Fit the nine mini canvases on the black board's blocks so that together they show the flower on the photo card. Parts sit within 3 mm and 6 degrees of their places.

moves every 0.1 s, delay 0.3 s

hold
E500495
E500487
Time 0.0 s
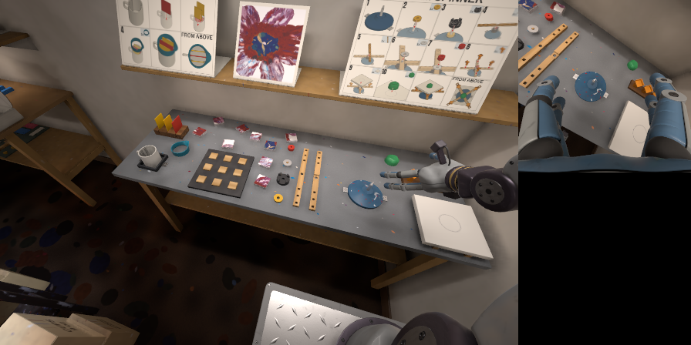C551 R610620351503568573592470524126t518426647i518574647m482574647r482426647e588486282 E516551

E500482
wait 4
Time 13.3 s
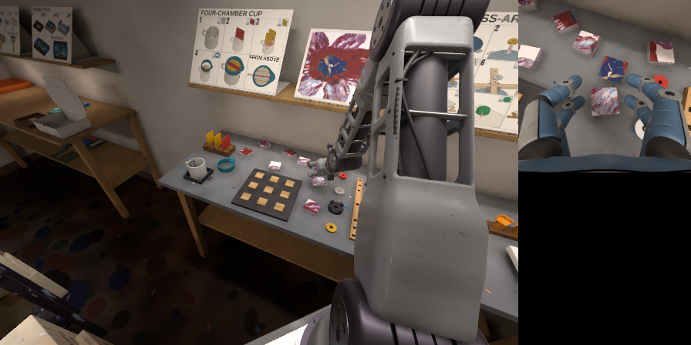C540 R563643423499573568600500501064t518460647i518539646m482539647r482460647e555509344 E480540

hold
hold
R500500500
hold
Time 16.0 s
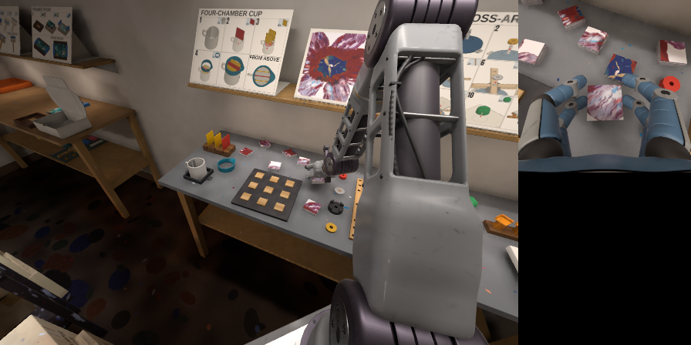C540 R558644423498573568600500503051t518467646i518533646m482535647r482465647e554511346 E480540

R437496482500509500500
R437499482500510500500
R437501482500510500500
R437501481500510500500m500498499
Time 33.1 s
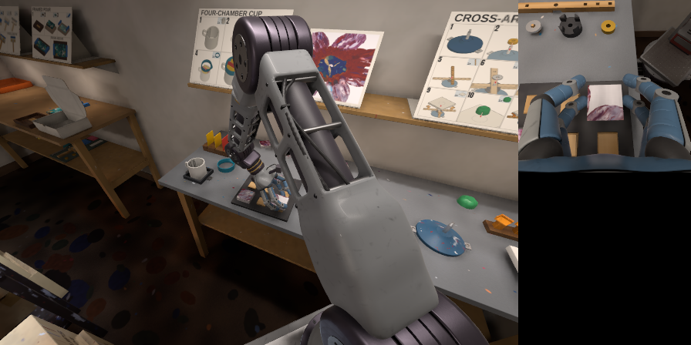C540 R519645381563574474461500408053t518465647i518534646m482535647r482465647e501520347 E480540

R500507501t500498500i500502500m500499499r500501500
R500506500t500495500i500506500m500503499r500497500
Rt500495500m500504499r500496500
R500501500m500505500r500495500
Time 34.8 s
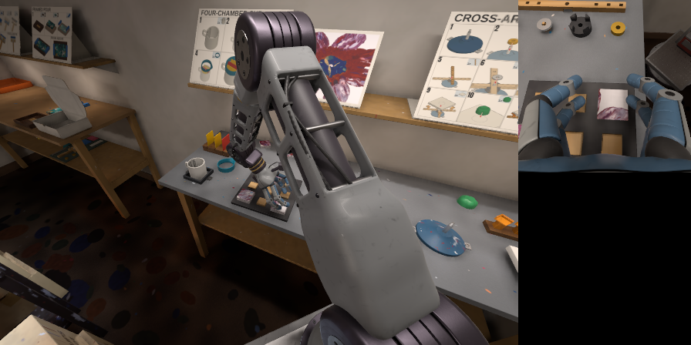C540 R522643386565574481471501404064t518460647i518540646m482542647r482460647e503518346 E480540

R525499553501468498500
R524500553501468499500
R524500552501468499500
R524500552501469499500
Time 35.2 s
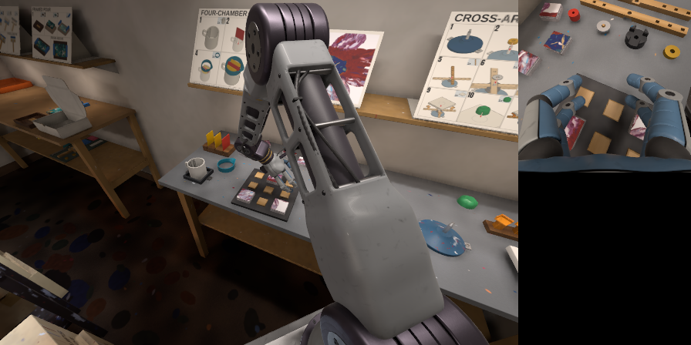C540 R530639406567573508511502401064t518460647i518540646m482540647r482460647e508517347 E480540

R524502552501469499500
R525504553501469499500
R524506552501470499500
R521508547500473499500
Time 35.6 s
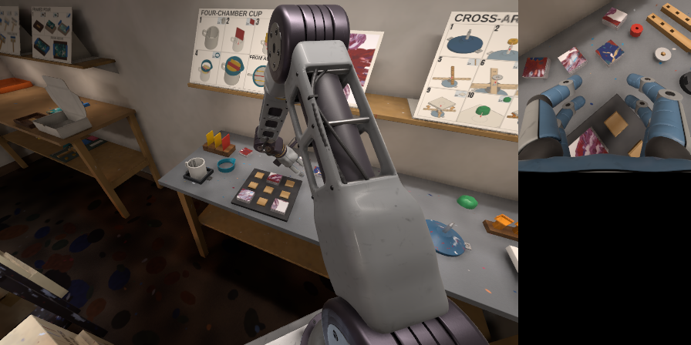C540 R540639429558572537552501415064t518460647i518540646m482540647r482460647e517517350 E480540

R518510539500477500500
R514509529500483500500
R510508520500489500500
R505505512501494500500
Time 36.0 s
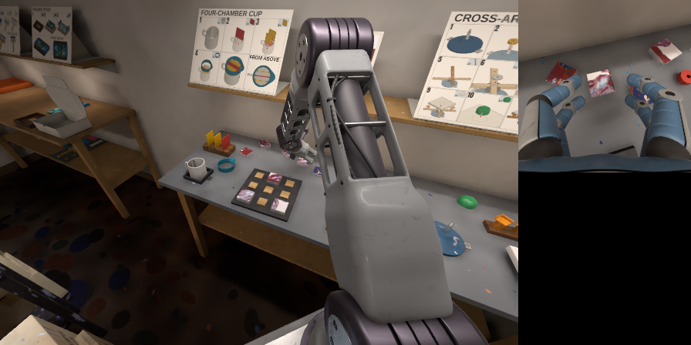C540 R548641449542572556580500439064t518460647i518540646m482540647r482460647e529522355 E480540

R503503505501497501500
R500500502
R500500501
hold
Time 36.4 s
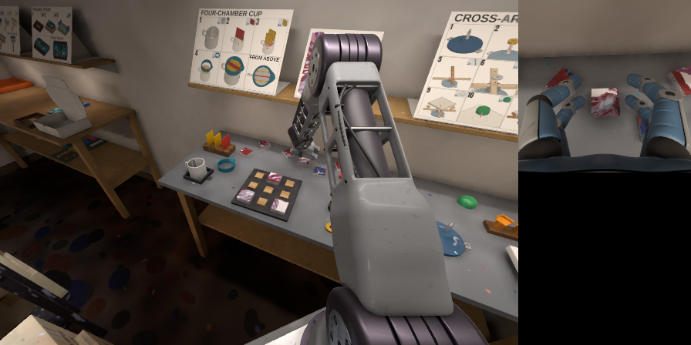C540 R553645460529572563591500458064t518460647i518540646m482540647r482460647e536527358 E480540

hold
hold
R500504500
R500509500500501500500
R500515500
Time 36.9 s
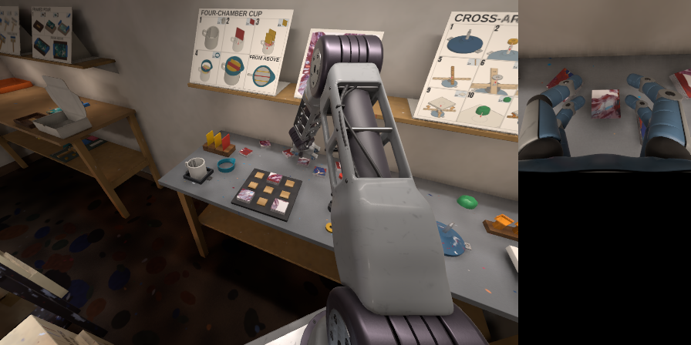C540 R553645461528572564591501459064t518460647i518540646m482540647r482460647e536527359 E480540

R500516500
R500515500
R500510500t500502500i500498500m500498500r500502500
R500507499t500505500i500495500m500495500r500505500
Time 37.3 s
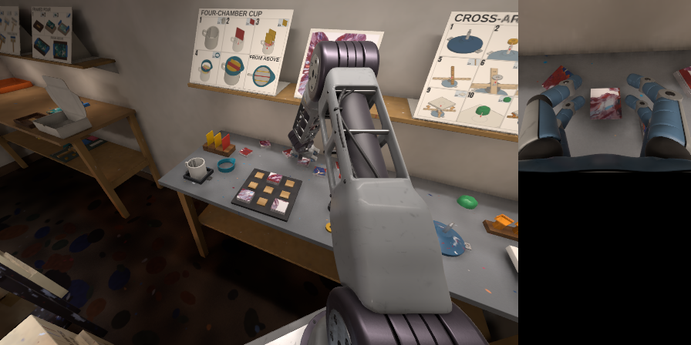C540 R553649461529572564591501458064t518460647i518540646m482540647r482460647e536529360 E480540

R500503500
Rt500505500i500495500m500495500r500505500
Ri500495499m500495499r500505499
R500500500t500514497i500480496m500479495r500520495
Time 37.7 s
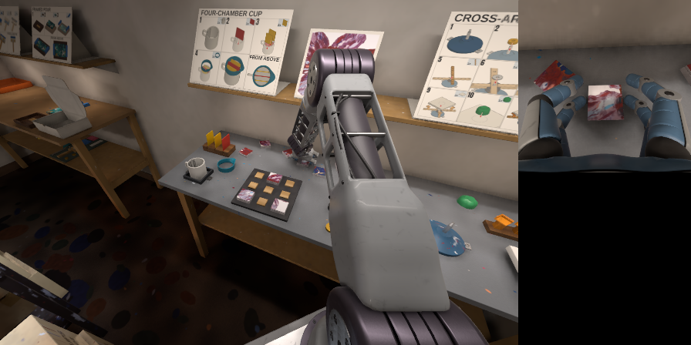C540 R553653461528572564591501459059t518463647i518538646m482538647r482462647e536533361 E480540

Rt500523493i500468490m500467489r500533489
Rt500498500i500503501m500499500r500501500
Rr500500501
Rt500485504
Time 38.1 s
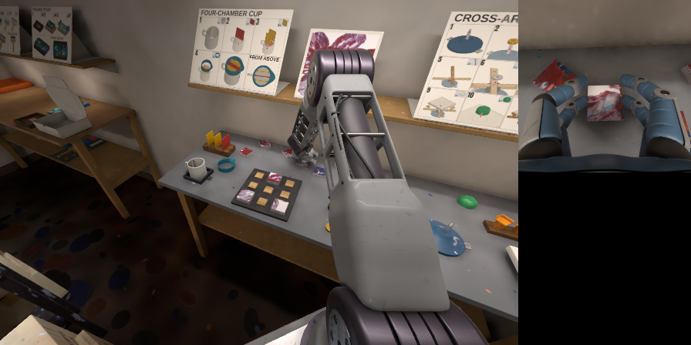C540 R553653461528572564591501459037t518473645i518525644m482534646r482467646e536533362 E480540

Rm500498501
Rr500503500
R500498500m500497500
R500492500
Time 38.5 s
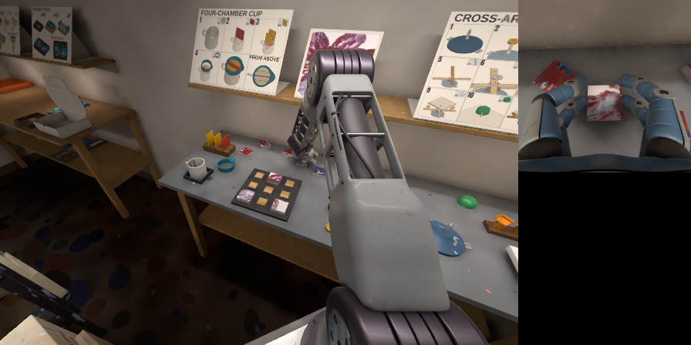C540 R553653461528572564591501459048t518468646i518531646m482535646r482465647e536533362 E480540

R499485498500499500500m500496499r500504499
R495479493500497499500
R489477485500493499500t500498500i500502500m500498499r500503499
R481477476500488498500
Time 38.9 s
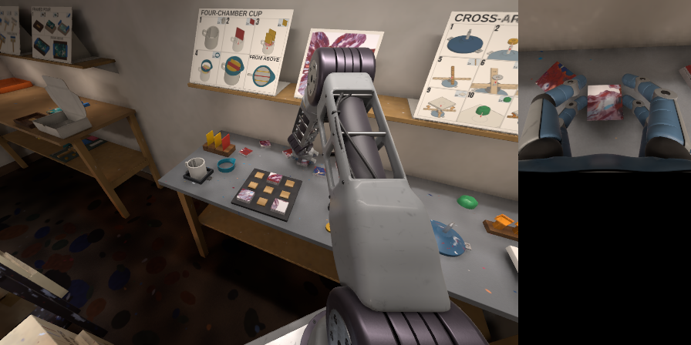C540 R553651461528571564591501459050t518467647i518533646m482535647r482465647e536532361 E480540

R475482467499484497500
R470488461498480496500r500502500
R468494457498477496500m500497500
R467498456499475496500
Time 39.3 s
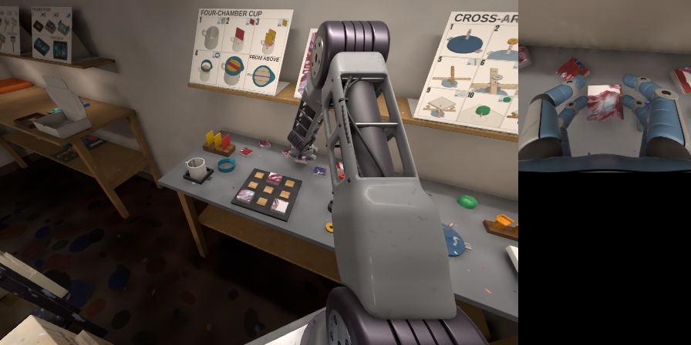C540 R547642454522571567596499471053t518466646i518534646m482535647r482466646e535522356 E480540

R467500456499474497500
R467501456499472499500r500503500
R466501455499470501500
R466501454498468502500
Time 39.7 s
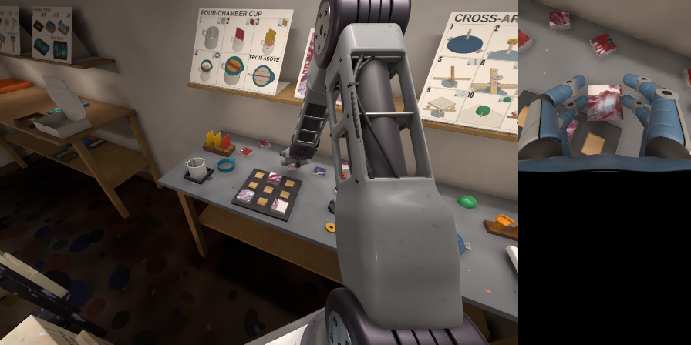C540 R533639436503571570600493503054t518465646i518535646m482535647r482465647e533511348 E480540

R466502453498466502500
R466503453498464503500
R465505454497463504500
R469507458497466503500
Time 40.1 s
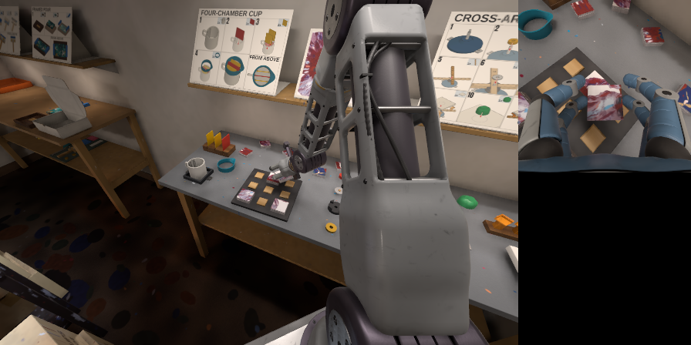C540 R518639417473572564589493545054t518465646i518535646m482535647r482465647e535505343 E480540

R473509464498470503500
R480509474498476502500
R487507483499483501500r500503499
R492505490500490501500
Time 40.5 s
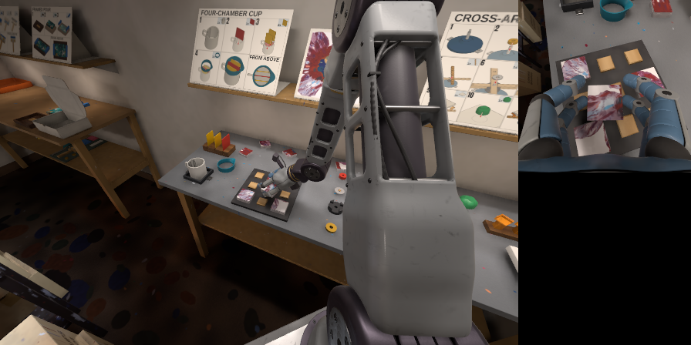C540 R505641399447572544562498579054t518465646i518535646m482535647r482465647e538504342 E480540

R496503495
hold
R500500500500499500500
hold
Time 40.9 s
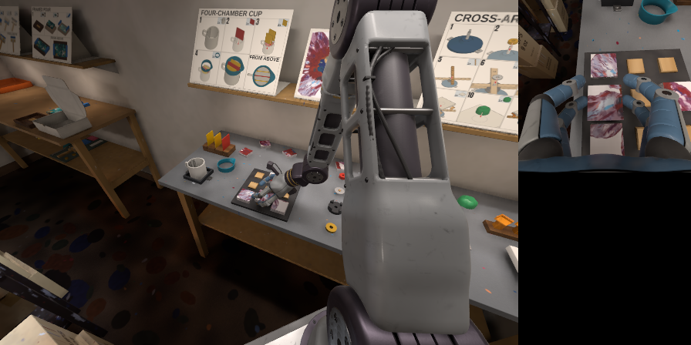C540 R498644389436572527539500592054t518465646i518535646m482535647r482465646e538507344 E480540

hold
Rr500503500
Rm500497499
hold
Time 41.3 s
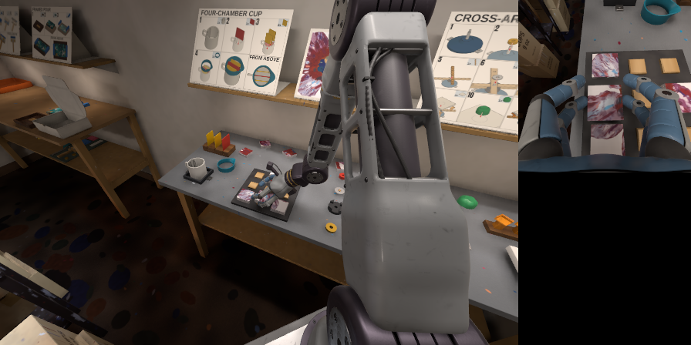C540 R498644389435572527538500592054t518465646i518535646m482535647r482465646e538507345 E480540

hold
hold
R497501502499500499500m500497500
R495502504498500497500
R495506504498500497500
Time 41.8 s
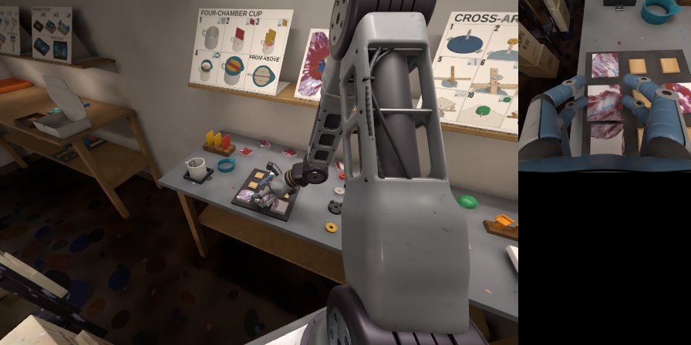C540 R498644389435572527538500592054t518465646i518535646m482535646r482465647e538507345 E480540

R496508503499500497500
R498509502
R499508501
R500508500
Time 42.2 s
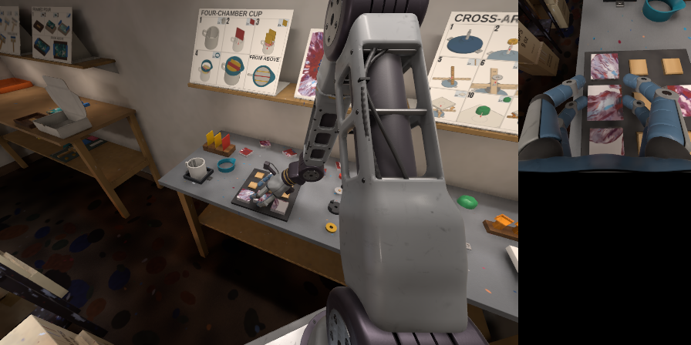C540 R496646391438574525538501593054t518465646i518535646m482535646r482465647e536508345 E480540

R499507500t500498500i500502500m500499500r500501500
R500505500t500495500i500505500m500503500r500497500
R500503500m500504500r500496500
Rm500504500r500495500
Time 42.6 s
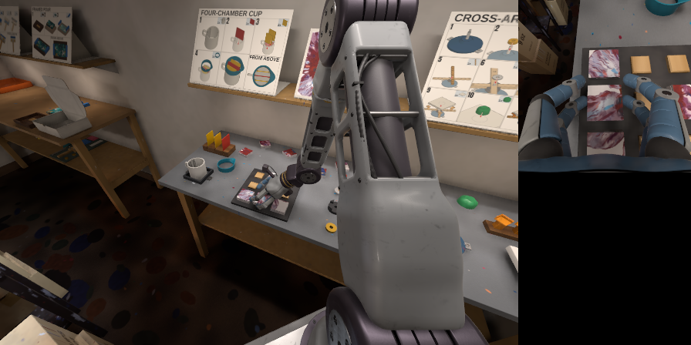C540 R496649391439575525538501593054t518465646i518535646m482535647r482465647e535510347 E480540

Rm500503500
Rm500502500
hold
R500499500
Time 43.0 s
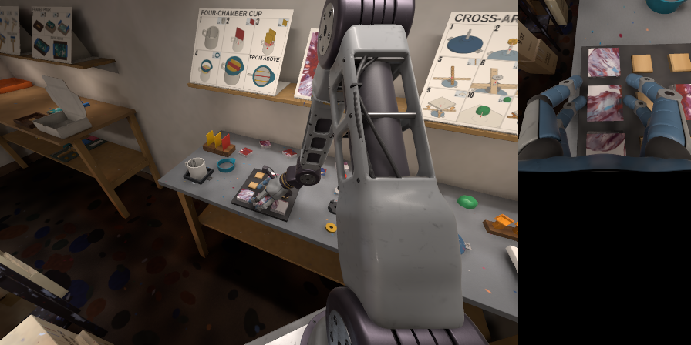C540 R496650391439575525538500593063t518461646i518539646m482538647r482461647e535511348 E480540

R500495500
R501491500
R506485503500502500500
R512482507500505500500
R523482513500509501500
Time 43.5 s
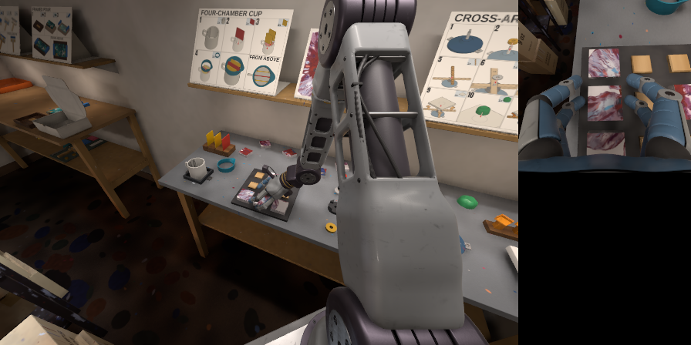C540 R496649391439575525538501593063t518460646i518539646m482539647r482460647e535511347 E480540

R533485519500513501500
R544489525501517500500
R549492529501520500500
R553497531501521500500
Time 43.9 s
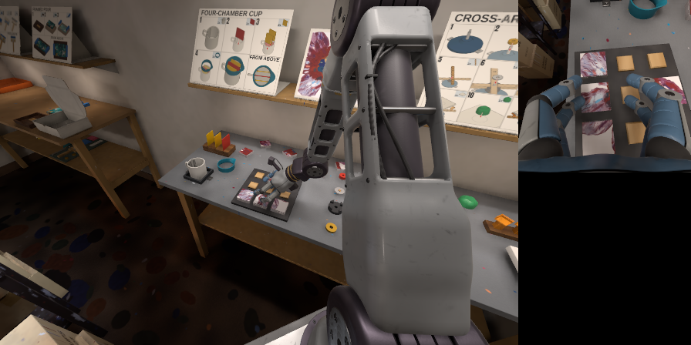C540 R503642395441574530546501589063t518460646i518539646m482539646r482460647e538506343 E480540

R554499531501521501500
R554500531501520500500
R554499531501520500500
R553500531501521500500
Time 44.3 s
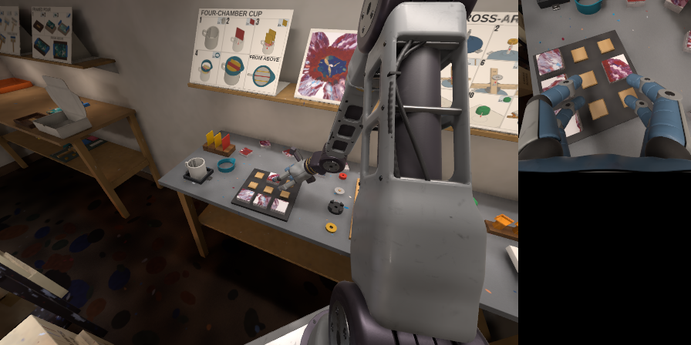C540 R521639406449574544566500575063t518460646i518539646m482539646r482460647e547505341 E480540

R553500531501521500500
R553500531502520499500
R553499531502520499500
R553501530502520500500
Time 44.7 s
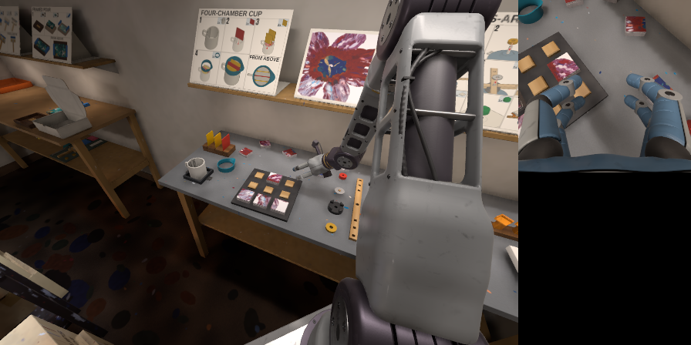C540 R546639421466573559587501549063t518460646i518539646m482539646r482460647e556508342 E480540

R553501531502520500500
R554503531501520500500
R552504531501520500500
R547507527501517500500
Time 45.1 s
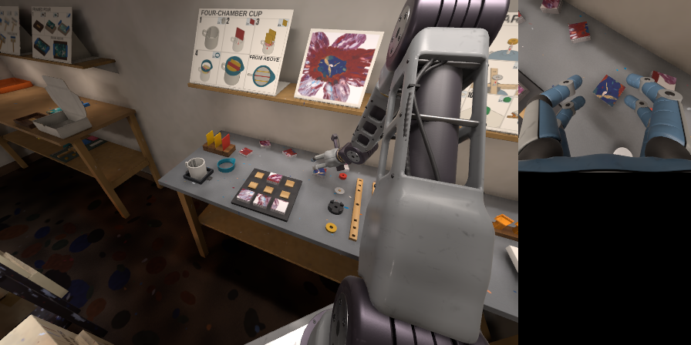C540 R569639435483571568597500523063t518460646i518539646m482539646r482460647e563512344 E480540

R539509523501514499500
R529508518501511499500
R520507513501508499500
R511505507
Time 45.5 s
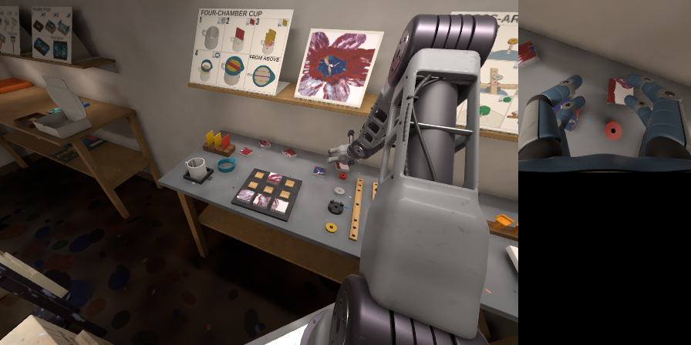C540 R590642447501571571600501498063t518460646i518540646m482539646r482460647e568520348 E480540

R505502504500502500500
hold
hold
hold
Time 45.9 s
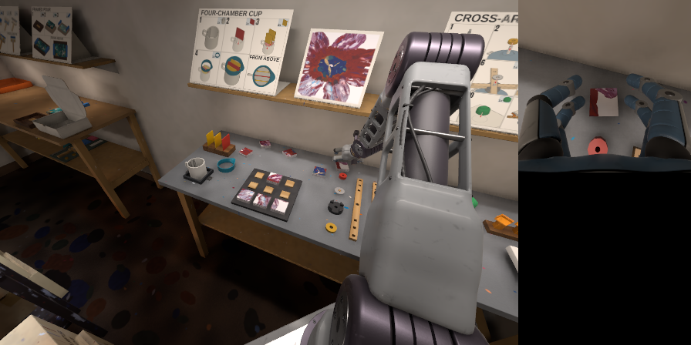C540 R598645452508570571599500488063t518460646i518539646m482539647r482460647e571526351 E480540

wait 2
R499502500
R498505501
R497509502
R498511502
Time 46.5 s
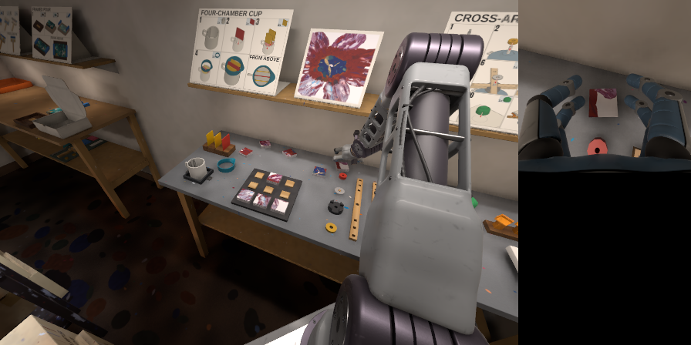C540 R598644452508570570599500488063t518460646i518539646m482539646r482460647e571526351 E480540

R499513502
R499513501
R499512500
R500508500t500502500i500498500m500498500r500502500
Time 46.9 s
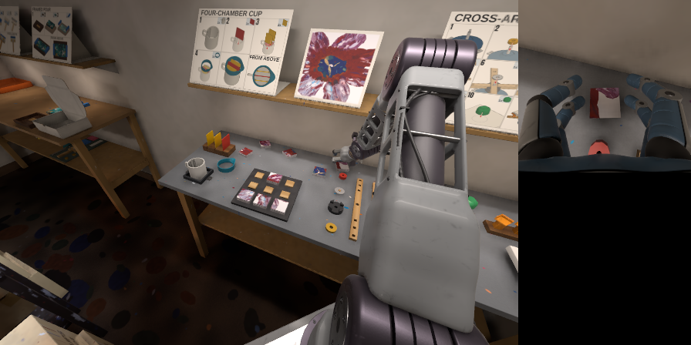C540 R597648452509571570599500488063t518460646i518539646m482539646r482460647e571528353 E480540

R500506500t500505500i500495500m500495500r500505500
hold
Rt500505500i500495500m500495500r500505500
Rt500504499i500494499m500494499r500506499
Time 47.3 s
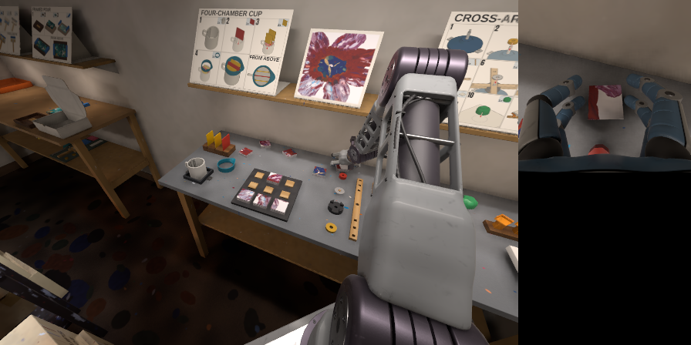C540 R597652452509570570599500488063t518461646i518539646m482539647r482460647e571532354 E480540

Rt500514497i500480496m500480495r500520495
Rt500522494i500469491m500467490r500533490
Rt500497501i500504501m500499500r500501500
R500499500m500500501r500501501
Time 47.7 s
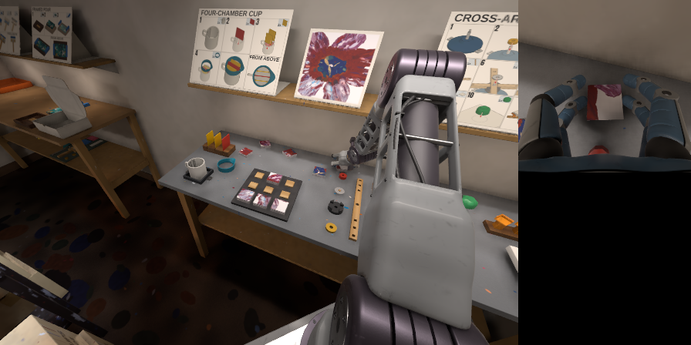C540 R597653452509570570599500488051t518466646i518534646m482535647r482465647e571532355 E480540

R500493500i500520505
R498486499500499500500t500495501
R493479497501497500500r500503500
R486476493501493499500t500498500i500503500m500499500r500501500
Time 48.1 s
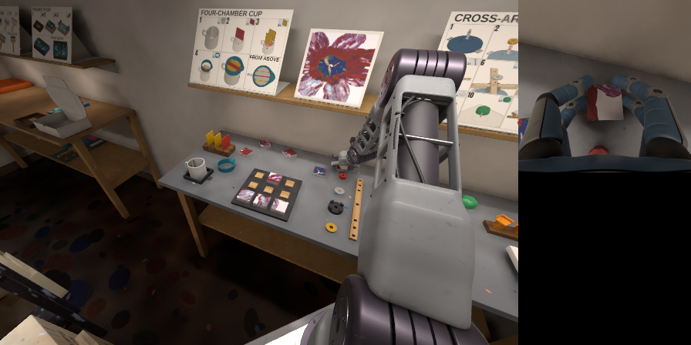C540 R597653452509570570599500488036t518472646i518524645m482534646r482465647e571532355 E480540

R475477487501488499500i500502500
R464481482500482499500
R453487478500477499500
R447493475500473499500m500498499r500502499
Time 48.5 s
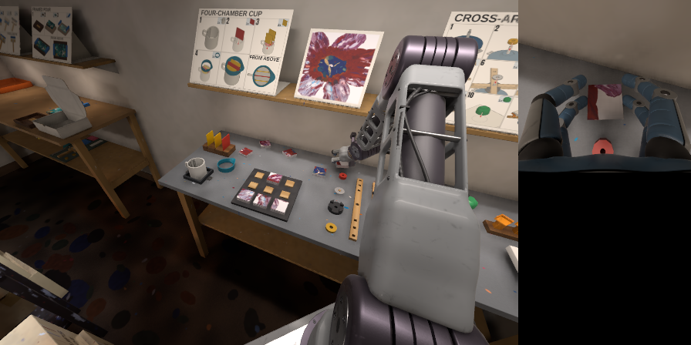C540 R595647452507570571600500491050t518467647i518533646m482535647r482465647e570526352 E480540

R445498473500470500500
R445500473499469501500
R445501473499468501500
R445502474499468501500m500498500
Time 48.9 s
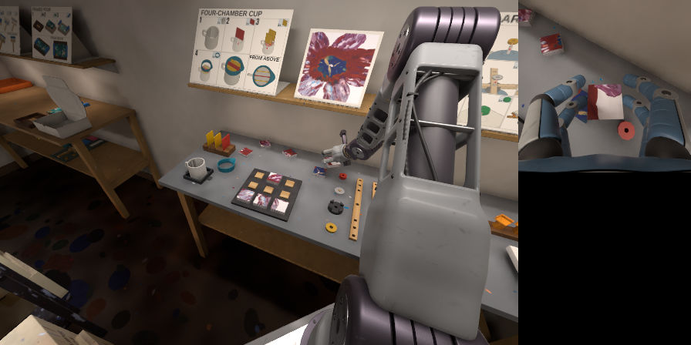C540 R575639442485569571597498523053t518465647i518534646m482535647r482465647e566517347 E480540

R446504474499468501500
R447506475498468501500m500497500
R454507478498471500500
R462508482499476500500
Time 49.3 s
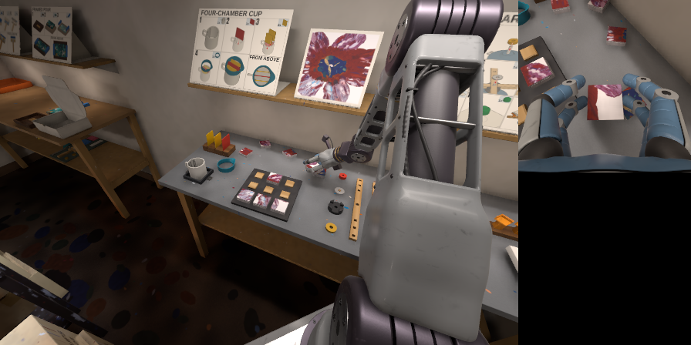C540 R552639430457570557578498562053t518465647i518534646m482535646r482465646e563514346 E480540

R472507487499483501500
R481506492499489501500
R490503496500494501500
R496502498500497500500
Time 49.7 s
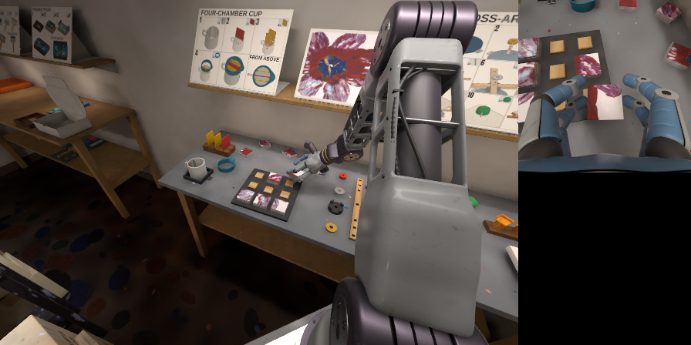C540 R532642420438571534548499588053t518465647i518534646m482535647r482465646e558516349 E480540

hold
hold
hold
hold
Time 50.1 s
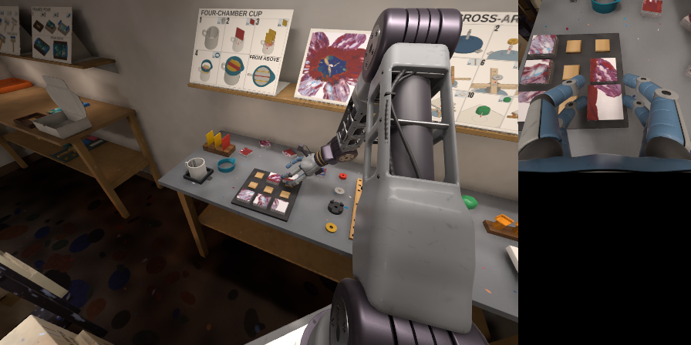C540 R527643417434570527538500592053t518465647i518534646m482535647r482465646e557518351 E480540

Rr500503500
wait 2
R499505500499500499500
R498510499
R498512499499500499500
R500510499m500497500
R500508500500500499500
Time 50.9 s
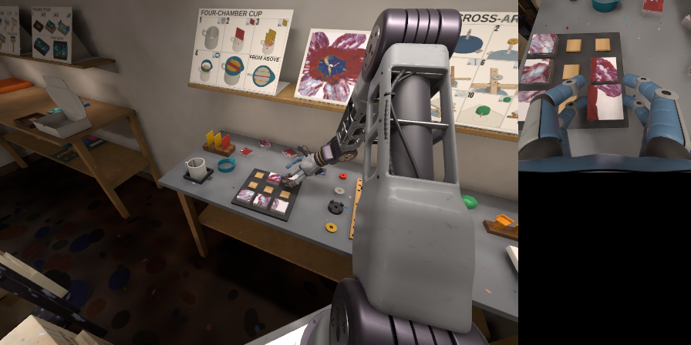C540 R527644417435571527538500592053t518465647i518534646m482535647r482465647e557518351 E480540

R500507500t500498500i500502500m500499500r500501500
R500505500t500495500i500506500m500503500r500497500
R500503500m500504500r500496500
R500501500m500505500r500495500
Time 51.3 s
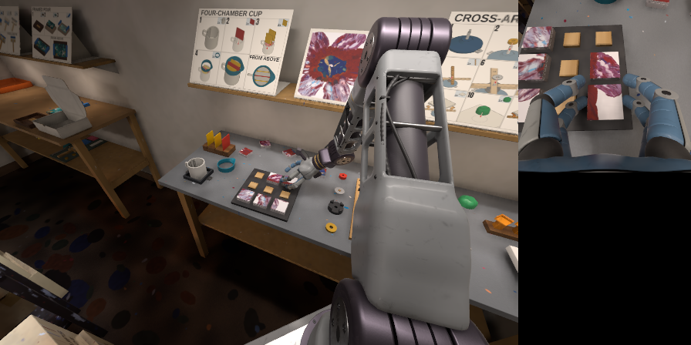C540 R526648417435572526538501593053t518465647i518534646m482535647r482465647e556521353 E480540

hold
hold
hold
R500496500
